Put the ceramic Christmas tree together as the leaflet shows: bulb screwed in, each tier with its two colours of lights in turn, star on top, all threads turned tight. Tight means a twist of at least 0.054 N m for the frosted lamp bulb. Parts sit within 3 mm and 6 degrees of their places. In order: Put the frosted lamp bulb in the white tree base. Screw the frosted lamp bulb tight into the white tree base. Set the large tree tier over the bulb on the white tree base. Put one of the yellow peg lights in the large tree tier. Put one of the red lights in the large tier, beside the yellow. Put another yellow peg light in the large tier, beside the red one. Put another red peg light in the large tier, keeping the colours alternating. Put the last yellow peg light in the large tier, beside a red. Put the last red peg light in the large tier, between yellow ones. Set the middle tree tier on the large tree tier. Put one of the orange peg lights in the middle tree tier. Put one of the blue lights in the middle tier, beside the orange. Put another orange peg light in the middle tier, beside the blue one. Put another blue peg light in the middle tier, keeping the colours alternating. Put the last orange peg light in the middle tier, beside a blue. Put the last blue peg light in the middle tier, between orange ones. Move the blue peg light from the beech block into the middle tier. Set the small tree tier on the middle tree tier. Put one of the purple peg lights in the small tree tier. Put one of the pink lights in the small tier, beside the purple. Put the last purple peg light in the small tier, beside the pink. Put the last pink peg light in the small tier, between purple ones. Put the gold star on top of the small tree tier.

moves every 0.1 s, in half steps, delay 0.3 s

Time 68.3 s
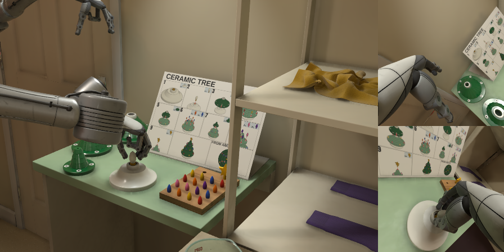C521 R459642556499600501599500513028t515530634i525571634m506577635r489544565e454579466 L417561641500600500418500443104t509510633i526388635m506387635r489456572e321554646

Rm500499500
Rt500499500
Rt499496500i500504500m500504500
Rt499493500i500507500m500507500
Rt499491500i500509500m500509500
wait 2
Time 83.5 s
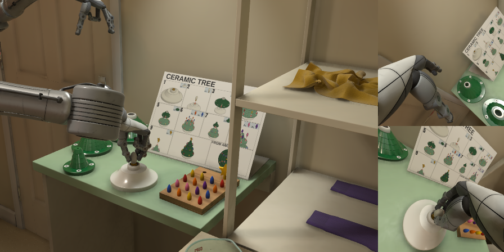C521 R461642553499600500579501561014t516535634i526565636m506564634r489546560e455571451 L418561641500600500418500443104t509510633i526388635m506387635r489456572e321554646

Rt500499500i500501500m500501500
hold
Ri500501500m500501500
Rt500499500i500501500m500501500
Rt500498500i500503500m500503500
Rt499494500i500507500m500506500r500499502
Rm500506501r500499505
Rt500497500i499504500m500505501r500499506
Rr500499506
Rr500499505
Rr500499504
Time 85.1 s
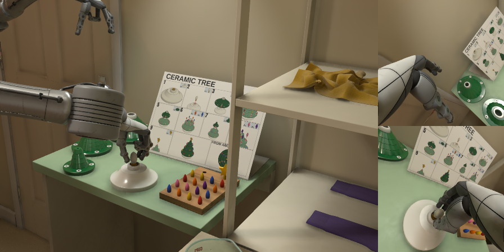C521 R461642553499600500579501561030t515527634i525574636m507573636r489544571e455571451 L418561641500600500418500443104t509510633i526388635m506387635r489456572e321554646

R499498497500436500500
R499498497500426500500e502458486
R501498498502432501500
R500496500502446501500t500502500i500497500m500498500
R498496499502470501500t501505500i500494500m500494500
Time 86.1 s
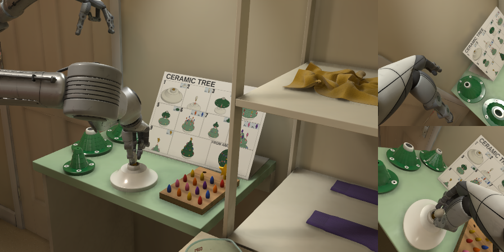C521 R461642553499600499522501598020t516532634i525568636m507568636r489543571e455559446 L418561641500600500418500443104t509510633i526388635m506387635r489456572e321555646

Rt500506498i499494498m499496498r500500499
Rt501513496i499491498m499493497r500500497
Rt501513496
Rt501513496i498491497r500500497
Rt501513496r500500497
Rt501513496r500500497
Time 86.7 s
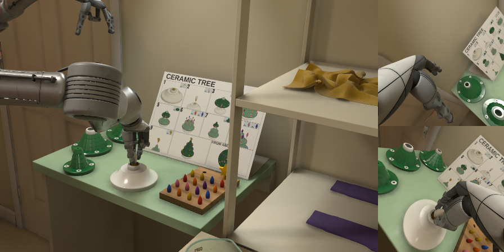C521 R461642553499600499522501597015t516535634i526566636m507565635r489543570e455559446 L418561641500600500418500443104t509510633i526388635m506387635r489456572e321555646

Rt501514496m500493497r500501497
R497500497t501514495r500501497
R497500497500512500500t501514495i499491497r500501497
R498500499500524500500t501515495i499490497r500501497
R498500499500536500500t501517495i498489497m499491497
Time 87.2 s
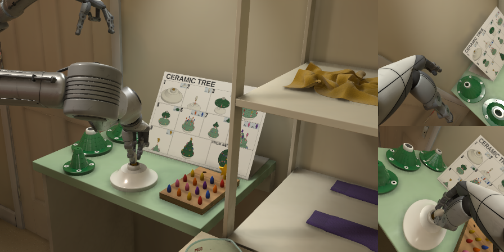C521 R461642553499600499522501597014t516535634i526565636m507564635r489544565e455559446 L418561641500600500418500443104t509510633i526388635m506387635r489456572e321555646

R496500498500546500500t501518494r500501498
R496500498501548498500t501518495r500501499e500530515
R496500498501548498500t501518494r500501499
R498500499498550499500t501518494
R498500499498550499500t501518494m500492496
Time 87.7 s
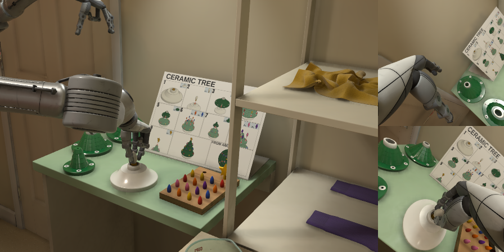C521 R461642553499600500546501589013t516535634i527565636m506563635r489545561e455566445 L418561641500600500418500443104t509510633i526388635m506387635r489456572e321555646

R498500499498548499500t501518494
R499500497500548500500t501518494
R499500497500540500500t501518494e499512539
R499500497498530499500t501518494
R499500497498518499500t501518494
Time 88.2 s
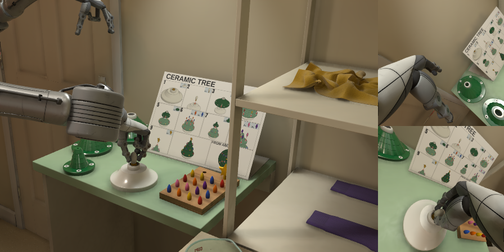C521 R461642553499600500581501559013t516535634i526564636m507564636r489546560e455572451 L417561642500600500418500443104t509510633i526388635m506387635r489456572e321555646

Rt501518494i498492497
Rt501518494
Rt501518494
Rt501518494
Rt501518494
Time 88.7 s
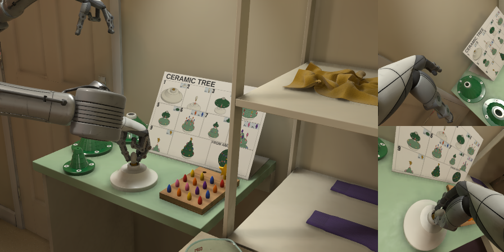C521 R461642553499600500592501538013t516535634i527563636m507565636r489546560e455574456 L417561642500600500418500443104t509510633i526388635m506387635r489456572e321554646

Rt500514496i498494498m500493497
Rt500505499i499498499m500497499
Rt500499500i500501500m500501500
hold
Rt500499500m500501500
Ri500501500m500501500
Rt500498500i500503500m500503500
Rt499494500i500509500m500507500r500499503
Rt499493500i499509500m500507500r500499506
Rt499496500i499505500r500499506
Rt500500499r500499506
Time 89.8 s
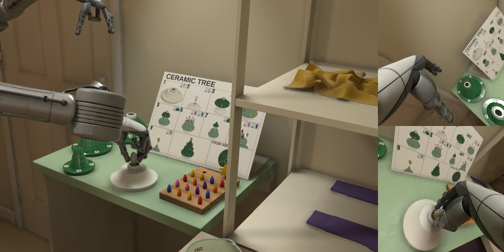C521 R461643553499600500592501538019t516532634i527567636m507567636r489546560e455574456 L418561641500600500418500443104t509510633i526388635m506387635r489456572e321554646

Rt500501500r500499505
Rt500501500m500500499r500499504
hold
hold
R498482499 L504512500t501495501i500504501m500503500
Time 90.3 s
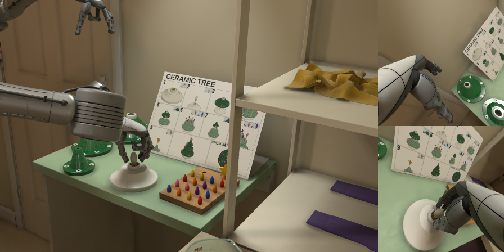C521 R461643553499600500592501538031t515527634i526574636m507574636r489544569e455574456 L418561641500600500418500443104t509510633i526388635m506387635r489456572e321554646

R498466499 L513530501t501491501i500508501m500507500
R498460499 L524560503t502489500i500510500m500510500
R503460499t500501500i500497499m500499500 L534584507t502490500i500510500m500511500
R528472494499498497500t501504500i500494499m500496500 L539596509t502491500i500509500m500511500
R556484490496498494500i500495500 L540598508t502491500i500510500m500511500
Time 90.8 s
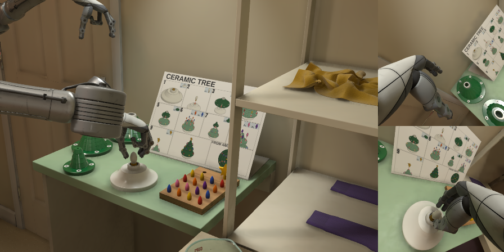C521 R461638553499600500592501538030t515528634i526574636m507574635r489544571e455572456 L420566642500600500418500443093t510503634i526394636m506392635r489456572e321556646

R581494487496496494500t501504500m500496500e501484492 L541600506t502490500i500510500m500510500
R597502485494494493500t500503500i499500500m500499500e501484492 L541598506t502489500i500510500m500510500
R604508484495494491500t500499500i500499500e500496496 L540598508t502490500i500510500m500511500e524550484
R606508484496494490500t500501500i500499500m500499500e500502500 L539600509t500498500i500501500m500502500e523548481
R604508484496494490500t500507498i500496499m500496499r500500499 L539598509t501487499i499507499m500507499r500500497
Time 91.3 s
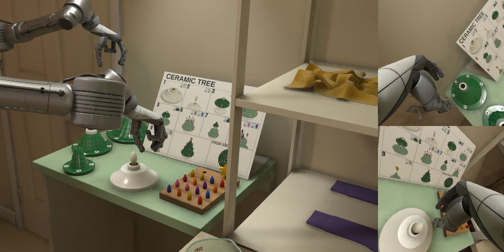C521 R475633551503600497591499541021t516532634i526569635m507569635r489544571e456567454 L431593645499600499418499443061t512488634i526411636m506410635r489456572e326570644

R604508484496494490500t500501500i499500500m500499500r500500501 L538600507t500501500i500503500m500502500r500500499
R602508483496494490500i500501500 L538596507t500499500m500503500
R595508484497494490500 L536592508r500500502
R569510489499496493500 L524570505r500500501
R539512494498498495500 L510546502
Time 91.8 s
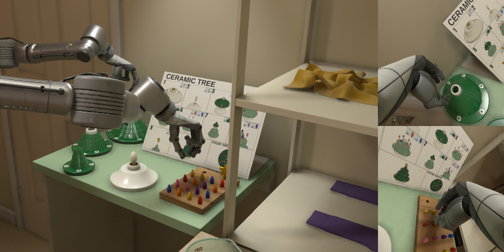C521 R502636548510599492589495546014t516536633i525566635m507567635r489544571e456566453 L442618647499600499418499443040t514476634i525420635m506419635r489456570e333584639

R514506497500498496500 L500520500
Re500502511
R496498498
L498498499
hold
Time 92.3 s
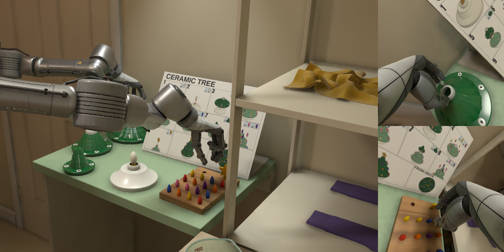C521 R519639545515598490587492549019t516533634i526568635m507568635r489544572e456569456 L448635648499600500418499443043t514479634i526420636m506419635r489456571e337592634

hold
hold
R496498500 L496496498
hold
hold
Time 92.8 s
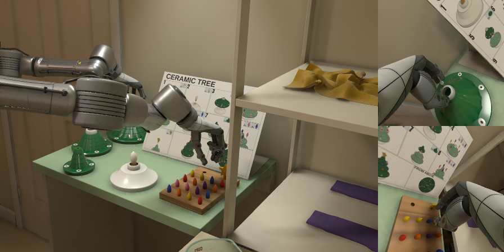C521 R519639545515598490587491549019t516533634i526568635m507568635r489544572e456568456 L448635648500600500418500443043t514479634i526420636m506419635r489456571e337592634

hold
L496510500
L494524500
L496530498
L496528498
L496516498
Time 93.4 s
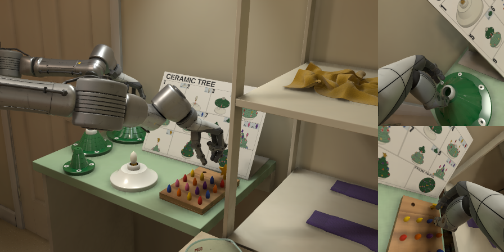C521 R519639545515598490587491549019t516533634i526568635m507568635r489544572e456568456 L448636649500600500418500443043t514479634i526420636m506419635r489456571e337592634

L499504497501500498500
hold
L496498498
Lt500499500i500503499m500501500
R498498499 Lt501496500i500506499m500505500
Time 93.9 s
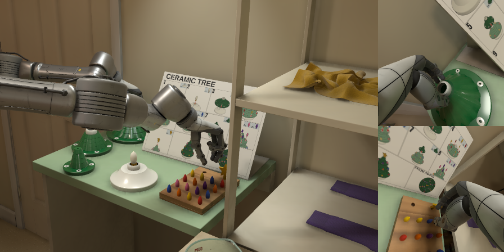C521 R519639545515598490587491549019t516533634i526568635m507568635r489544572e456568456 L447642649500600500418500443043t514479634i526420636m506419635r489456571e336595633

Li500506500
Lt500499500m500505500
Lt500501500i500504500m501500500
Li500505500
Lt500494499i500503499m500503499
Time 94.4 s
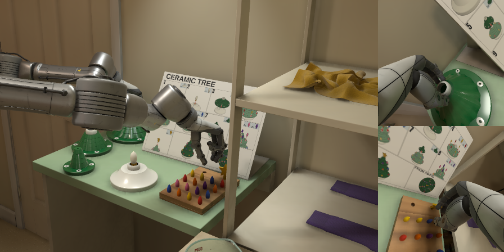C521 R519639545515598490587491549019t516533634i526568635m507568635r489544572e456568457 L447642649500600500418500443038t514477634i526425635m506422635r489456571e336596633

Lt501491499i499504499m500504499r500500498
Lt501492499r500500497
Lt500492499i499505499m500503499r500500497
Lt500490498i499507498m500504499r500500497
Lt501489498i499508498r500500497
Lt501488498m500505499r500499497
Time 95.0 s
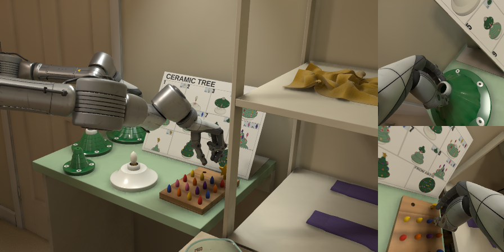C521 R519639545515598490587491549019t516533634i526568635m507568635r489544572e456568456 L447642648501600500418501443035t514477634i526426636m507425635r489456569e336596633

Lt501487498i499509498
Lt501486497m499505498r500499498
Lt501484497i499510498m499506498
L496500498t501483496
Lt501482496i498511497m500507498r500500499
L496500498t501481496
Lt501481495i498512497m500508497
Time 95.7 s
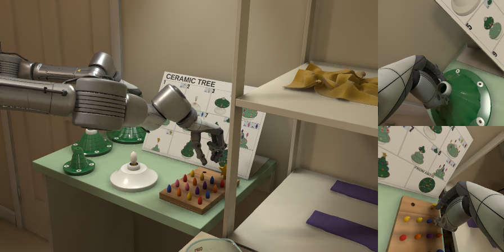C521 R519639545515598490587491549019t516533634i526568635m507568635r489544572e456568457 L447642648501600500418501443033t514476634i526426636m506426635r489455564e336596633

Lt501479495i498512497m500510497
Lt501478494i498513497
Lt501476494m500511497
Lt501475493i498514496m500511496
Lt501474493m500512496r500499499
Lt502473492i498515496
L496498498t502472491m499513495
L496494498t502471491i498516495
L496488498t502470491m499514495
L498476499t502470490i497517494m500515494r500500499
L499460497t502468489e510476506
L498444495t502467489i497518495m500515494
L493430491t502466489r499499499
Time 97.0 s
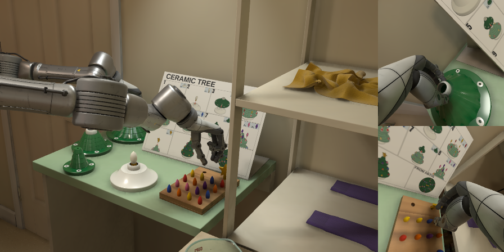C521 R519639545515598490587491549019t516533634i526568635m507568635r489544572e456568456 L447642648500600500418500443031t514475634i527428636m506427635r489454562e335596633

L492426482t502466488i497518494
L490428466t502466488
L485424446t502466488
L479422429t502466488
L477426417t502466488e512470503
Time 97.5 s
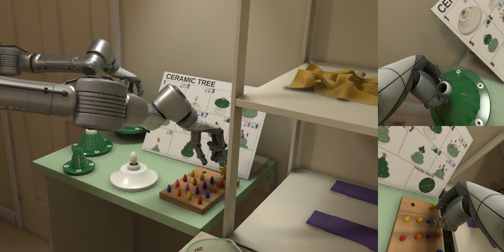C521 R519639545515598490587491549019t516533634i526568635m507568635r489544572e456568456 L447630647501600500418501443031t514475634i527428636m507427635r489454561e335589636

L480432410t502466488
L486440406t502466488
L499454400t502466488
L516472396t502466488
L531490396t502466488
